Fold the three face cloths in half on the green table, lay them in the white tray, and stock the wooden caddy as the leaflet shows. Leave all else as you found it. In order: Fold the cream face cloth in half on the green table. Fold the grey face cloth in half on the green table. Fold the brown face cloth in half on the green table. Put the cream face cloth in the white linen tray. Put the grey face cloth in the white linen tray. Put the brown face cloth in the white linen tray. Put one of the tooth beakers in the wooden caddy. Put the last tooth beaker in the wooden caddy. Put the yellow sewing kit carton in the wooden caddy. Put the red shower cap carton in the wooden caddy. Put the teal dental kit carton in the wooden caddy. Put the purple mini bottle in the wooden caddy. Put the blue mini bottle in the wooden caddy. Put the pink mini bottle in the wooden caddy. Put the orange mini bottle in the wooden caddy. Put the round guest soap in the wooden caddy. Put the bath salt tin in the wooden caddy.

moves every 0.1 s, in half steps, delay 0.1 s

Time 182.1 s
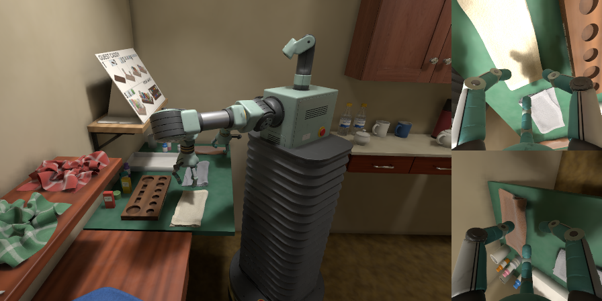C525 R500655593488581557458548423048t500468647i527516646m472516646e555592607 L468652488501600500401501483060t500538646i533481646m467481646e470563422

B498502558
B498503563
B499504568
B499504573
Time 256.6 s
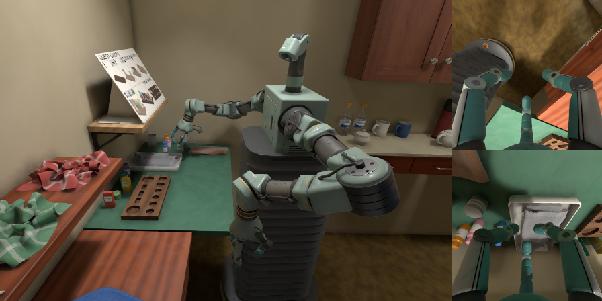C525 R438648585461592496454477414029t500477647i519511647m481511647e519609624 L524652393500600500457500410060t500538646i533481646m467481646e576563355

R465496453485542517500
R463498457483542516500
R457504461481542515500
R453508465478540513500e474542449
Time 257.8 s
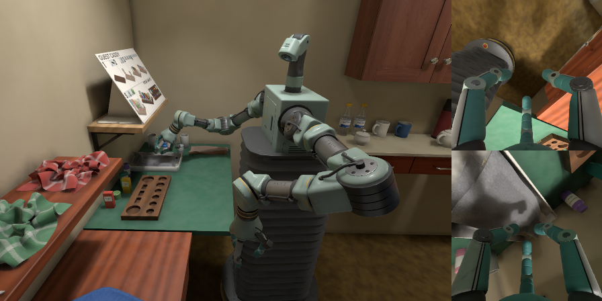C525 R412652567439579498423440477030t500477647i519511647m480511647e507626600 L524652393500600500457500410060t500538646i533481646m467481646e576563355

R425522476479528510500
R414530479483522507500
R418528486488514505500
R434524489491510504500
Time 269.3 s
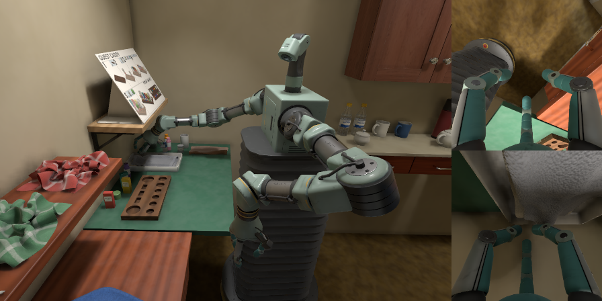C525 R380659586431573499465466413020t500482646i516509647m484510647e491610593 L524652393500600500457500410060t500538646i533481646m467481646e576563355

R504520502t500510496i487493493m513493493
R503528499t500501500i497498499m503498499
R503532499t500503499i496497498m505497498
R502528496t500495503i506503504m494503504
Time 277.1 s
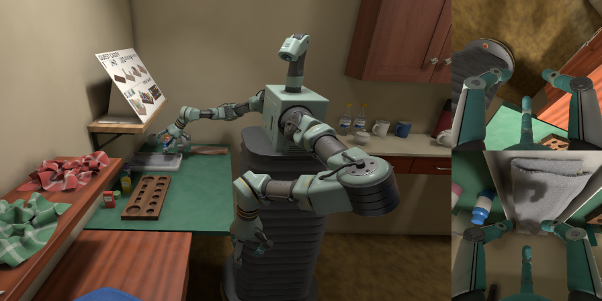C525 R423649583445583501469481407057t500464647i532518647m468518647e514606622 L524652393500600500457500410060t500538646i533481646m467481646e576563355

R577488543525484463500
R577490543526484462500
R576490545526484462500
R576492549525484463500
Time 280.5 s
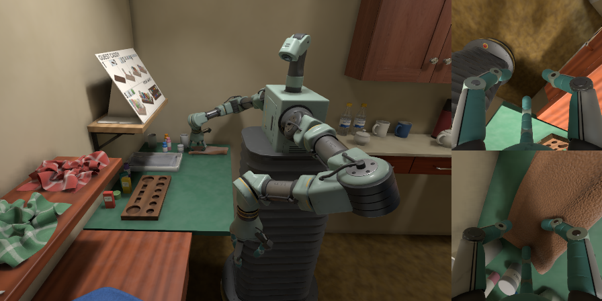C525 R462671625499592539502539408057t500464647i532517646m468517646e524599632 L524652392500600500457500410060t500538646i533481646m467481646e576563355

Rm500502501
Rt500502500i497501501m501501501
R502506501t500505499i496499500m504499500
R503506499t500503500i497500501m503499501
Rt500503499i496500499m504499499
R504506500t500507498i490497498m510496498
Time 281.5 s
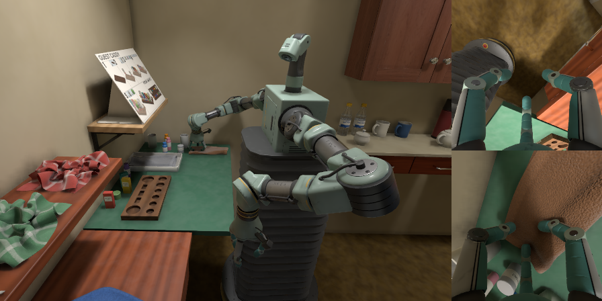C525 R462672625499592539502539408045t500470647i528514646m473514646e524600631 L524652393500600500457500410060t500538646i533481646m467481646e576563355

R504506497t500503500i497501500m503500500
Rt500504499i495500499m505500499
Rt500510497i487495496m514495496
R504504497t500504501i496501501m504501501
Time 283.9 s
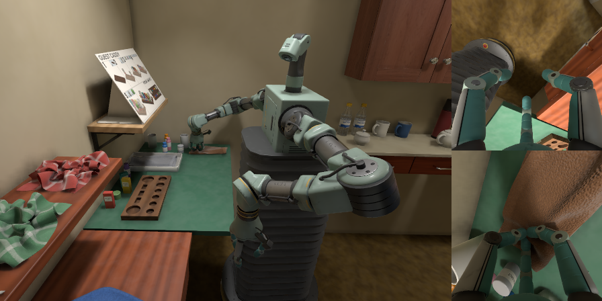C525 R462673623499592539502539408004t500492644i509503644m489504645e524601631 L524652392500600500457500410060t500538646i533481646m467481646e576563355

Rt500514492i481492488m521490487
Rt500517490i479490485m523488484
Rt500518489i477489483m525488482
R504504502m525487481
hold
R504506502
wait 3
Rt500516490i480492486m523488484
R503504504t500507496i490498495m513494493
R502504505t500494501i503505502m499502500
Rt500490502i508508503m495505502
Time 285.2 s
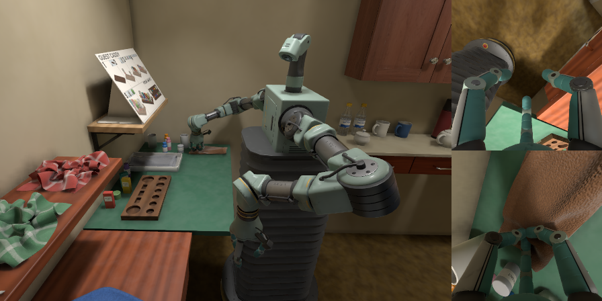C525 R462673623499592539502539408003t500491644i508501643m489504645e524601631 L524652392500600500457500410060t500538646i533481646m467481646e576563355

R501502507t500487502i511511503m492507502
R501502507t500489502i511511504m490508503
Ri513512504m487509504
R501502503i513511504m486508504
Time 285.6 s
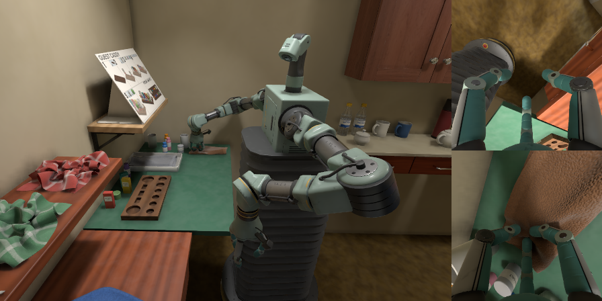C525 R462673624499592539502539408018t500478647i513507644m488508644e524601631 L524652393500600500457500410060t500538646i533481646m467481646e576563355

R501504503t500497500i516511504m483509504
R501504503i515511504m483509504
R501506503t500496499i517511503m482510503
R501506503t500497500i517511503m482509503
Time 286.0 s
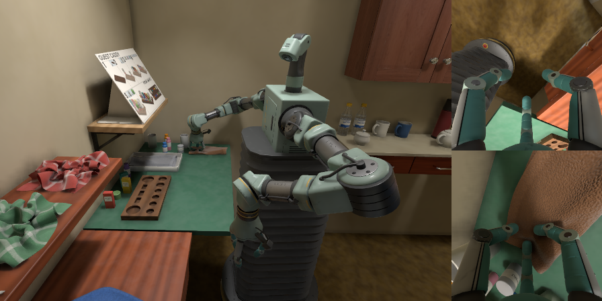C525 R461673625499592539502539408031t500475647i519512645m481512645e524600631 L524652392500600500457500410060t500538646i533481646m467481646e576563355

R501506503t500496500i519512503m481510503
Ri518511503m482510503
R502506501t500496500i519512503m481510503
R502504501i519511503m481510503
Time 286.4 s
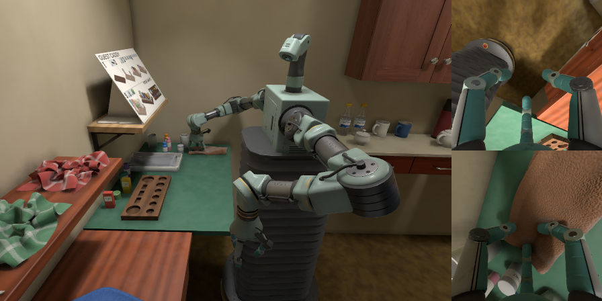C525 R461672625499592539502539408043t500471647i525516645m475515645e523600631 L524652392500600500457500410060t500538646i533481646m467481646e576564355

R501504503t500496500i520511502m480511502
R501504503i519511502m481510502
hold
Ri516508502
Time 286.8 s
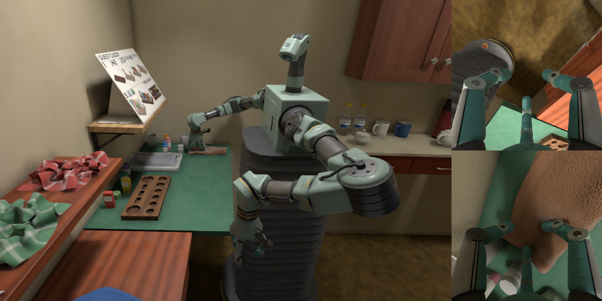C525 R461672626499592539502539408055t500467647i532520646m469518646e523600631 L524652392500600500457500410060t500538646i533481646m467481646e576564355

Rm485508502
Ri513506503m486507503
Rm489506503
R503508499i511505503m490506503
R502498501t500497500i514506502m488507502
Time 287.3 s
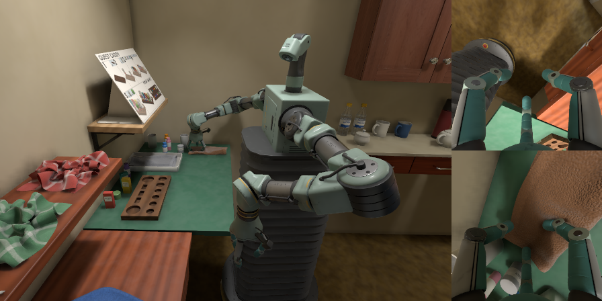C525 R461671626499592539502539408058t500466647i533520647m466519647e523600631 L524652392500600500457500410060t500538646i533481646m467481646e576564355

R502496501i513506501
R502490501t500497500m489507501
R503484499498498499500i508504500
R504480497493492496500i504503500m496504500
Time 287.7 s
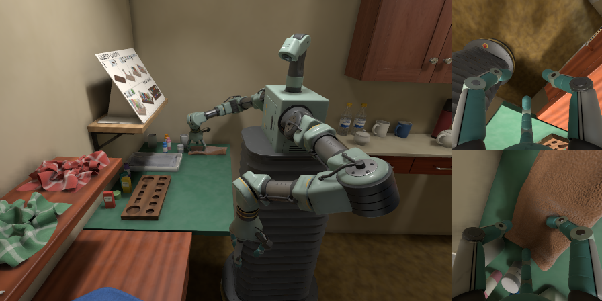C525 R461670626499592539502539408070t500463647i541523648m460522648e523599631 L524652393500600500457500410060t500538646i533481646m467481646e576564355

R502482496487484491500i500501500m500502499
R502486496479476487500i492496499m506497499
R501492498476472486500i489494499m509494499
R501494498475472487500i490495499m509494499
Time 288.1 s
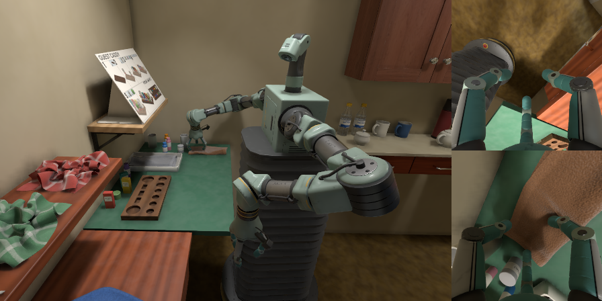C525 R461668625501595531513531406070t500463647i540523648m460524648e524597632 L524652393500600500457500410060t500538646i533481646m467481646e576563355

R499496497475472487500
R500494496475472487500
R500494496474470485500
R500494496474470485500
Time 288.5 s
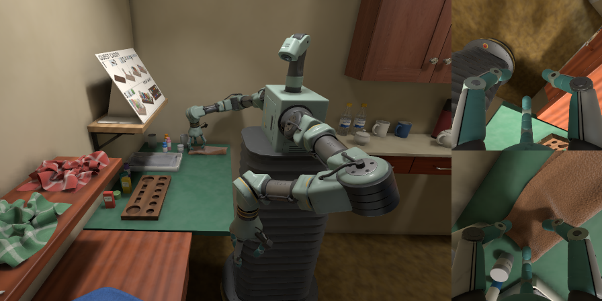C525 R461668624505599515533513406059t500463647i533519647m467519647e525596633 L524652393500600500457500410060t500538646i533481646m467481646e576563355

R500496496474470485500
R500496496477474488500
R499496497482478491500
R501496498487486494500
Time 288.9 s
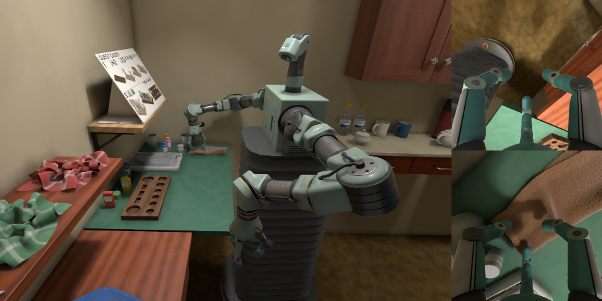C525 R461667623511599504547498412059t500463647i533519647m467519647e523597632 L524652393500600500457500410060t500538646i533481646m467481646e576563355

R501498498493492496500
R503498499
hold
hold
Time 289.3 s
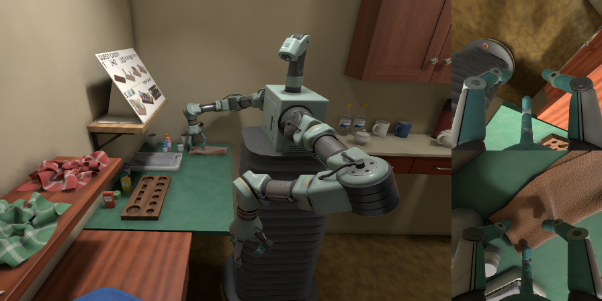C525 R460667623513599500551493414059t500463647i533519647m467519647e522597631 L524652393500600500457500410060t500538646i533481646m467481646e576563355

R498506499
R496514496
R492522494502500501500
R492522494
hold
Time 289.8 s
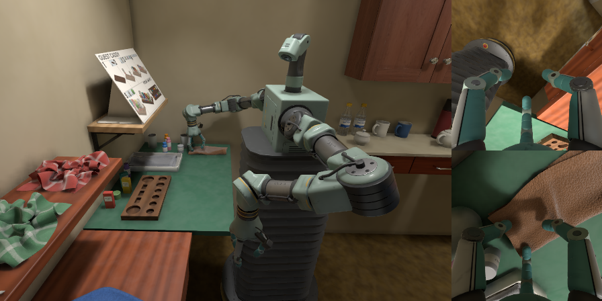C525 R459670622513599501551494414059t500463647i533519647m467519647e520599630 L524652393500600500457500410060t500538646i533481646m467481646e576563355

R499506497
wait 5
R501498498
hold
hold
hold
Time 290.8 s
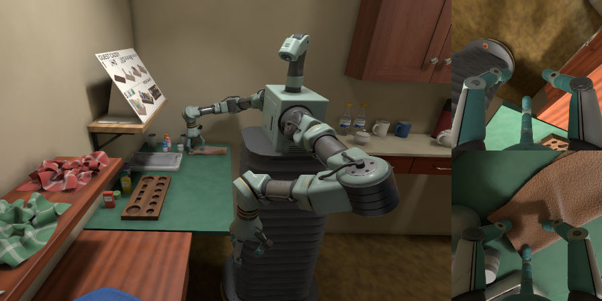C525 R459671622513599501551494414059t500463647i533519647m468518647e520600629 L524652393500600500457500410060t500538646i533481646m467481646e576563355

R503502499
R504506500
R504508500
R504508500
R504508500m500501500
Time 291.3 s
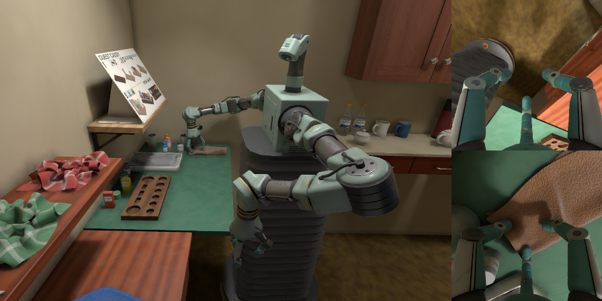C525 R459672621513599501551494414059t500463647i533519647m468518647e520600629 L524652393500600500457500410060t500538646i533481646m467481646e576563355

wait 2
Rt500501500
R504506502
hold
Rm500502501
hold
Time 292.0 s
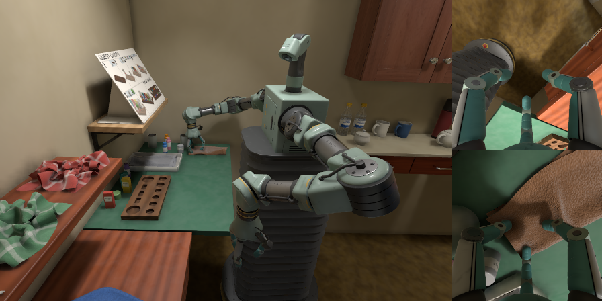C525 R459673622512599501551495414058t500463647i533519647m468518646e520600629 L524652393500600500457500410060t500538646i533481646m467481646e576563355

hold
Rt500502500i496498499m502499500
R503508499t500507498i491495497m508496498
Rt500511498i486492496m513492497
R504506500t500511497
R504504502t500512497i489493496m514491495
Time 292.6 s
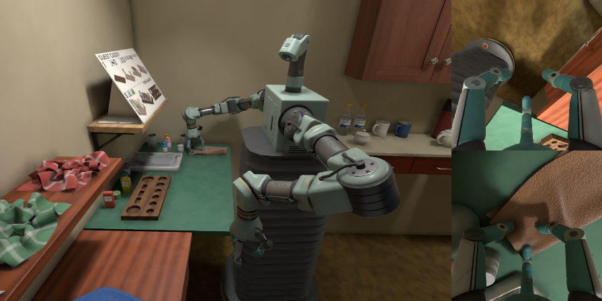C525 R458673621512599501551495414042t500469645i523513644m474515645e520600629 L524652393500600500457500410060t500538646i533481646m467481646e576563355

R504504502t500508498i494497499m508495498
R504504502t500504500i499499501m503498500
R503504499t500501501i503502502m498501502
Rt500500502i504502503m497502503
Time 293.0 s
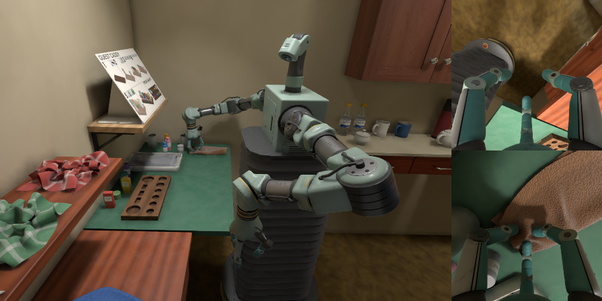C525 R458673622512599501551495414027t500476644i517510643m483510643e520601629 L524652393500600500457500410060t500538646i533481646m467481646e576563355

R504506497i504502502m496502502
Rt500499502
Rt500499501i502501501m496502502
Ri502501501
R503508499t500496501i504502501m494503502
Rt500494501i506503501m492504502
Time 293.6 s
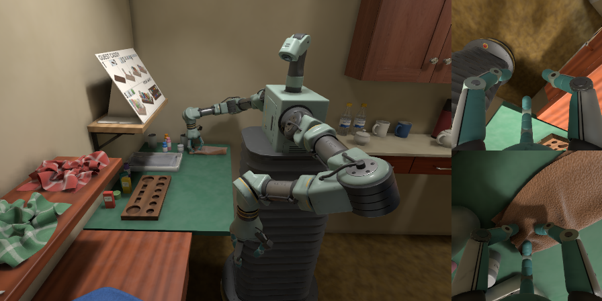C525 R458673622512599502551495414030t500476645i521512645m482511644e520601628 L524652393500600500457500410060t500538646i533481646m467481646e576563355

R503506499t500493501i506504501m491505502
Rt500492502i506503501m490505503
Rt500491503i505503501m489506504
Rt500490503m489506504
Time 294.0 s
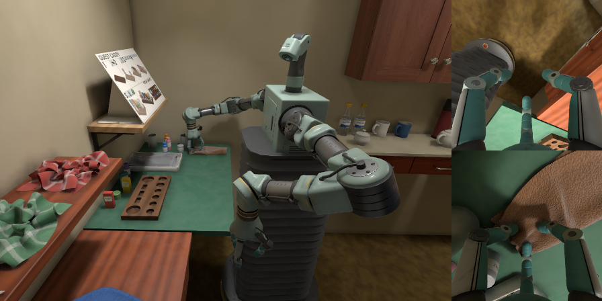C525 R458673622512599501551495414038t500474645i527515646m479512644e520601628 L524652392500600500457500410060t500538646i533481646m467481646e576563355

Rt500489503m488507504
Rt500494502i499500500m493504503
R500508500t500496502m496503502
Rt500501500i494497498m502499500
R500506500t500503499i492495497m505497499
Rt500507498i488493496m509494497
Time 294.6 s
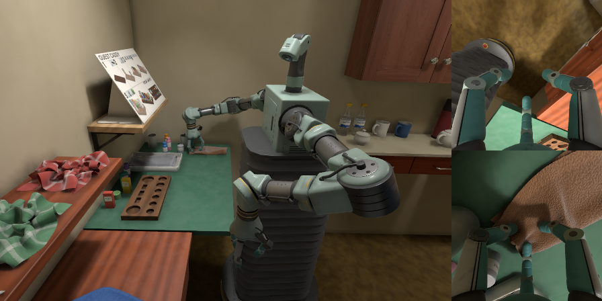C525 R458673622512599501551495414037t500474645i525515646m479513645e519601628 L524652392500600500457500410060t500538646i533481646m467481646e576564355

R501506498t500509497i488493495m512492495
R501506498t500514495i484491492m517489491
R501506498t500512496i488493494m513492494
Rt500507499i495497499m506496499
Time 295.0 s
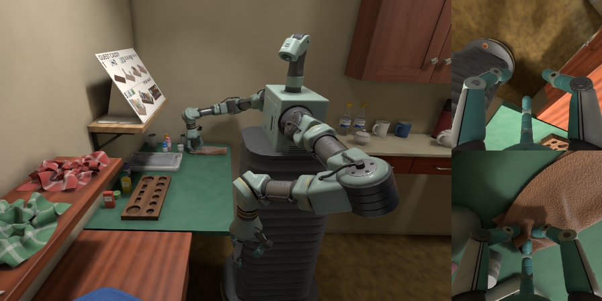C525 R458674622513599501551495414015t500481643i513507641m490506640e519601628 L524652393500600500457500410060t500538646i533481646m467481646e576563355

R502504496t500502501i500500502m500500502
Rt500500502i502502503m498501503
R504506497i503502503m497502503
Rt500499502i504503503m496502503
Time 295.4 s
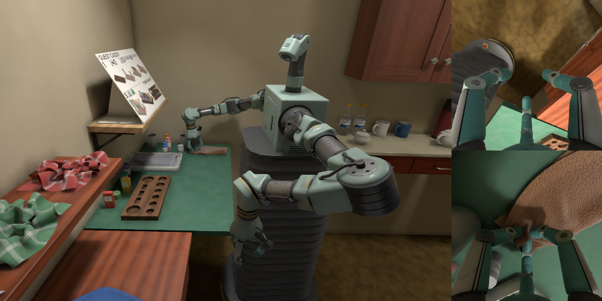C525 R458674622512599501551495414012t500483644i513507643m491506642e519601628 L524652393500600500457500410060t500538646i533481646m467481646e576563355

R504508497m495502503
Rt500498502i503502502
R502508496t500496502i504502502m493503503
Rt500494502i505503502m490505503
Rt500493502i505503502m490505503
R501506498t500492503i505503502m489505504
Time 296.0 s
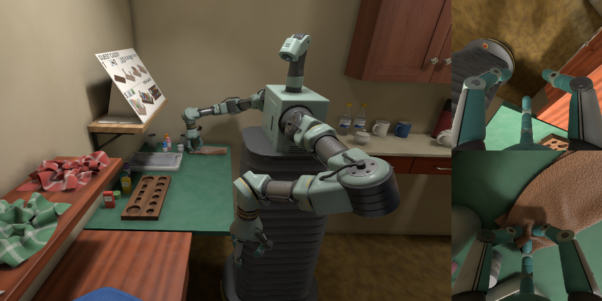C525 R458674622512599502551495414018t500483644i516509645m488508643e519601628 L524652393500600500457500410060t500538646i533481646m467481646e576563355

R501506498t500491503i505503502m489505504
Rt500494503i502501501m493503504
R501508498t500497502i498499500m498501502
Rt500501500i493496497m503498499
Rt500502500
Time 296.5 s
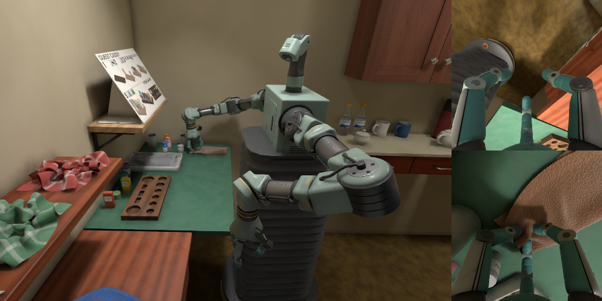C525 R458673622513599501551495414021t500482645i518510646m486509644e519601628 L524652392500600500457500410060t500538646i533481646m467481646e576564355

R500506500t500505498i490494495m507496497
R499506497t500507498i489494495m509494496
R499506497t500512495i485492492m514491492
R500506496t500513494i486492491m514491491
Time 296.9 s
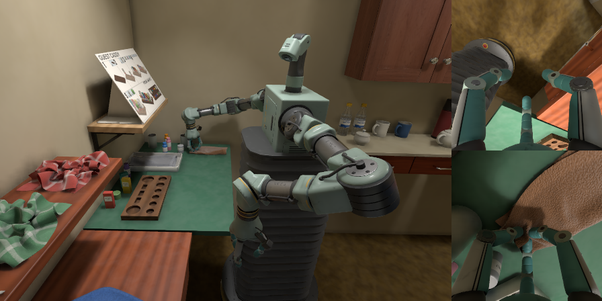C525 R457674622513599502551495414008t500485644i510505642m491506642e519601628 L524652393500600500457500410060t500538646i533481646m467481646e576564355

R500506496t500516492i482490488m518489488
hold
R498506495t500516491i481489487m519488487
Rt500517491i480489486m519488486
R498508495
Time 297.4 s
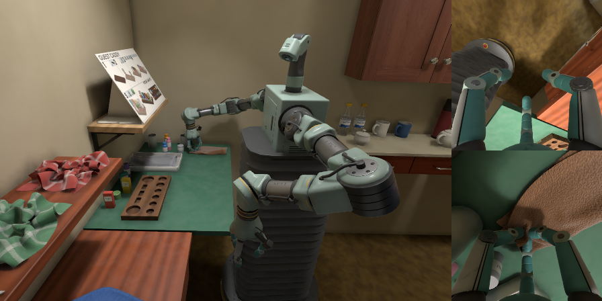C525 R457674622513599502551495414007t500487643i509505642m492506642e518601627 L524652393500600500457500410060t500538646i533481646m467481646e576563355

hold
R498506495m520488486
R496506494
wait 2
R496508494
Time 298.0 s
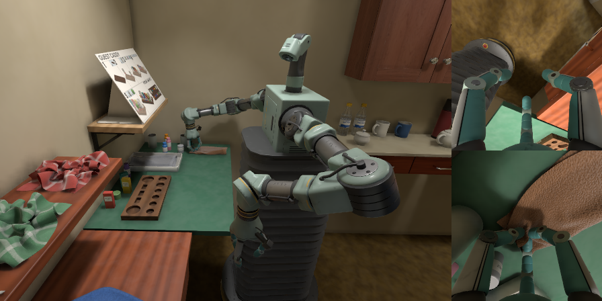C525 R457674622513599502551495414006t500487643i509505642m492506642e518602627 L524652393500600500457500410060t500538646i533481646m467481646e576564355

R496506496
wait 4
R500490496
R499478488499500502500
R501458485500500504500
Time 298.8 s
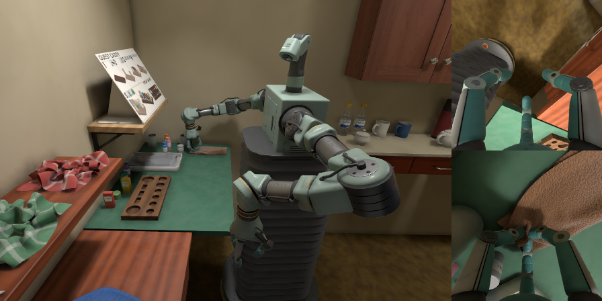C525 R457674622513599502551495414006t500487643i509505643m492506643e517602627 L524652393500600500457500410060t500538646i533481646m467481646e576564355

R505438482t500517490
R510424485502498505500
R511424483
R508446488501498503500
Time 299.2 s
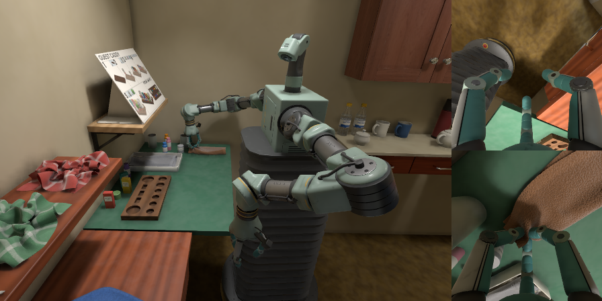C525 R457665619511599502551496414006t500487644i509505643m492506643e519597630 L524652393500600500457500410060t500538646i533481646m467481646e576563355

R503470495
hold
hold
Ri479489485
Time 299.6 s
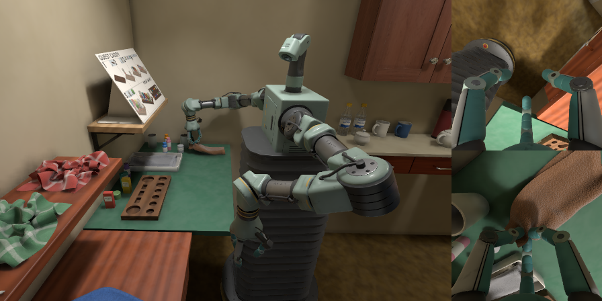C525 R457659618510599503552497414006t500487644i509505643m492506643e520594631 L524652393500600500457500410060t500538646i533481646m467481646e576563355

hold
hold
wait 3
R504476488501500503500
R505452476503500504500
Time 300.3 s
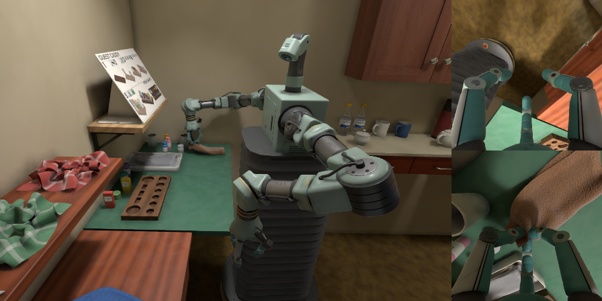C525 R457659618510599502552497414006t500487644i509505643m492506643e520594631 L524652393500600500457500410060t500538646i533481646m467481646e576563355

R507434463504500506500
R508432457504500504500
R507434454504500504500
R505434451504500504500
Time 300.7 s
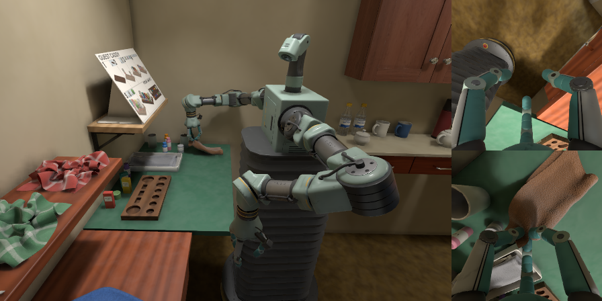C525 R458649612507600505552500414006t500487644i509505643m492506643e520589633 L524652393500600500457500410060t500538646i533481646m467481646e576563355

R505436454504500504500m520488485
R504436453504500504500
R506436452504500506500
R505436451502500505500
